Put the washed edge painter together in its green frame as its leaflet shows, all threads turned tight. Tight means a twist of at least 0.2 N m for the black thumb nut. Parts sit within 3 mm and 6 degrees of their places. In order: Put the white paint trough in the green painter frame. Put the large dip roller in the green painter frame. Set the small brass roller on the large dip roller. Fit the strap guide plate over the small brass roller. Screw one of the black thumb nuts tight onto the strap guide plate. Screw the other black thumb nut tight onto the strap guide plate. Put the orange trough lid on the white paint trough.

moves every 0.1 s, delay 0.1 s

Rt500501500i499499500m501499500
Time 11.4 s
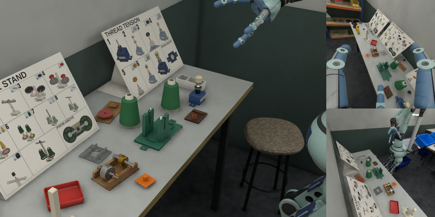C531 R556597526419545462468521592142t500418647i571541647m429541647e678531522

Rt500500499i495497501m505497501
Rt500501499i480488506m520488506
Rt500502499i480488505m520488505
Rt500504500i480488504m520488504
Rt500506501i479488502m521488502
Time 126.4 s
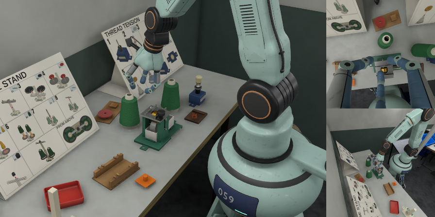C531 R485652537475595520583510554037t500473646i523513646m477514647e541533479

R477500516515457493500
R477501516515456491500
R477502516515456491500
R477503515515457491500i500500501
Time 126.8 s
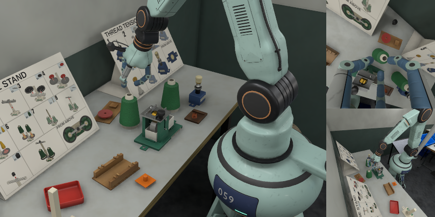C531 R474652544470593523532487594037t500473646i523513646m477514647e535536484

R477504515516457490500
R478505515516457489500
R478505515515457489500
R478506515515457489500
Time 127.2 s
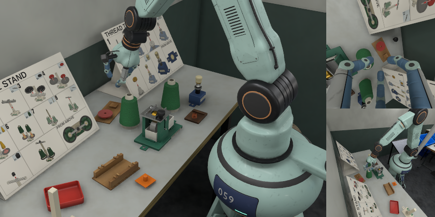C531 R464654551469592524467466588037t500473646i523513647m477514647e528540490

R478507515516457490500
R478508515516458490500
R478510514516458489500
R478511515515457488500
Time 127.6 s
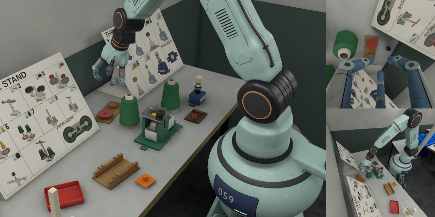C531 R455657557467591525418460540037t500473646i523513647m477514647e521546495

R478512515514457487500
R478514515511457486500
R477516515507458484500
R477519515503458482500
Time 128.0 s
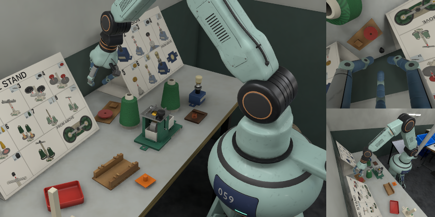C531 R445663564471593521406477474037t500473646i523513647m477514647e512556503

R477522514500458481500
R479527513497458482500
R481532513495458483500
R485532510495464487500
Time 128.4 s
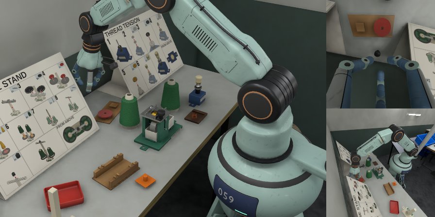C531 R436673569491599507437499422037t500473646i523513647m477514647e500579515

R491530505496471493500
R496520502498482498500
R499508501500493500500
hold
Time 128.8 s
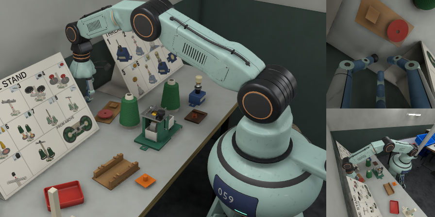C531 R433684571500600500469500405037t500473646i523513647m477514647e496593520

hold
hold
R499501502
R495511509
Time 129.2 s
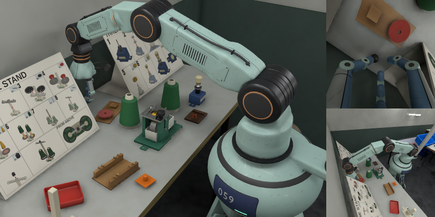C531 R433684572500600500469500405037t500473646i523513647m477514647e496593520

R492522515
R494524511
R497519504
R499512500
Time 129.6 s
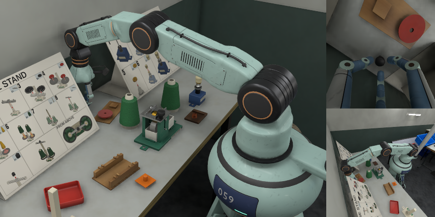C531 R430692576500600500469500405037t500473646i523513647m477514647e494605523

R500508499
hold
R500501500
hold
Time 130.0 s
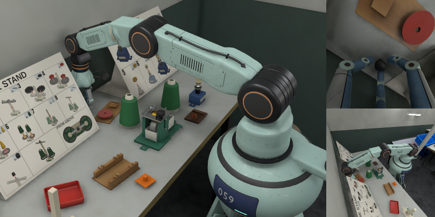C531 R430695576500600500469500405037t500473646i523513647m477514647e494606523

hold
Rt500512500i489494500m510494500
hold
Rt500512500i489494499m511494500
Rt500501499i497498498m502499499
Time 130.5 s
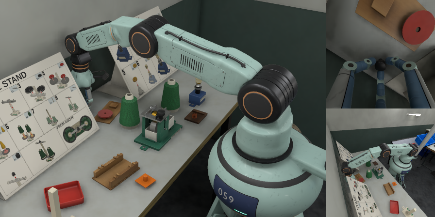C531 R430695576500600500469500405023t500481647i517510648m483510648e494606523

Rt500504497i493496495m506496496
Rt500507495i489493493m510494493
Rt500510495i487492493m512493493
Rt500509496i488493494m512494494
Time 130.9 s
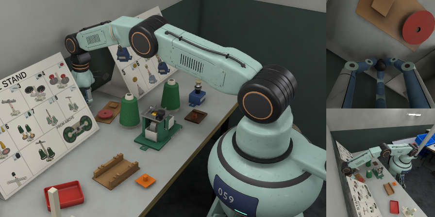C531 R430695576500600500469500405021t500481646i516509647m483509646e494606523

R500493500
R501482500501499501500
R504470499503498504500
R508462495507496508500
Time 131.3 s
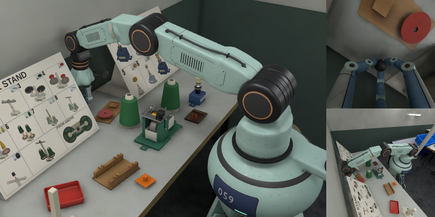C531 R431690576498600501470501405021t500481646i516509647m484509646e495597522

R514458492512494513500
R521459488515493516500
R530461483516493515500
R539464479514491510500
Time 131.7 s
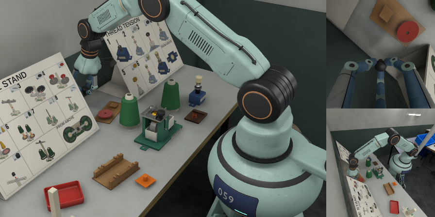C531 R437672572476596517478512403021t500481646i516509647m484509646e507564509

R545467475511489504500
R549474472507489498500
R550482470504488495500
R551490470503488493500
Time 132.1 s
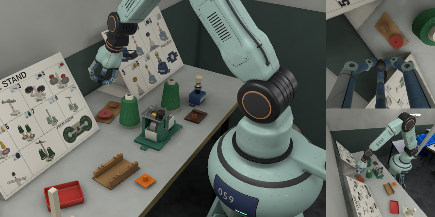C531 R456659561467591526493525404021t500481646i516509647m484509646e523545496

R552496469500488490500
R551499468493488484500
R549502469487488480500
R548507471484489479500
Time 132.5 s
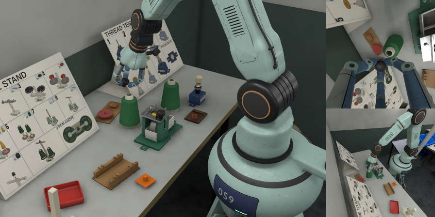C531 R479657548478596518515521403021t500481646i516509647m484509646e533537488

R541513475485492482500
R528519484490494487500
R515520492494497493500
R506512497497499497500
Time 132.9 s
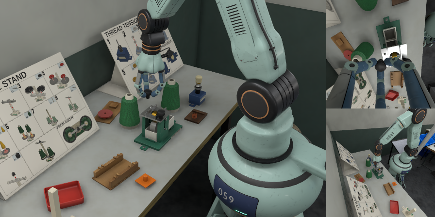C531 R495663539499600501528501404021t500481646i516509647m484509646e532539491

R502504499
hold
hold
hold
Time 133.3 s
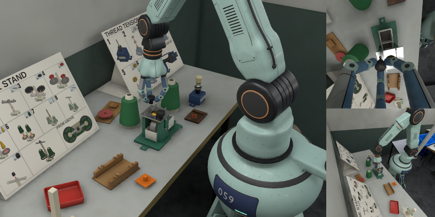C531 R496665539500600499528499404021t500481646i516509647m484509646e531539492

R500501499
R501502499
R501504500
R500505500
R500505500
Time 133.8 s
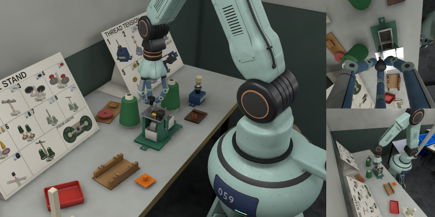C531 R496666538500600499528499404021t500481646i516509647m484509646e531540492

R500505500
R500505500
R500505500
R500505500
